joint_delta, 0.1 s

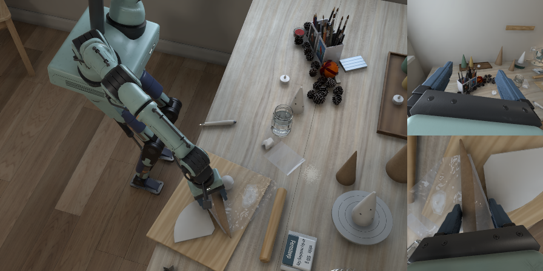R joints 39 43 15 59 -16 54 -154, 458 -492 50, 22 7 -97, -78 -59 -21, 60. L joints 20 -25 -9 136 109 44 28, 341 302 386, 97 -21 -8, -22 -96 -16, 94. Torso joints 280. Camera 676 -1213 1435, -19 55 -81, 95 30 -2

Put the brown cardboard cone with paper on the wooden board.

R502507501497500498497512
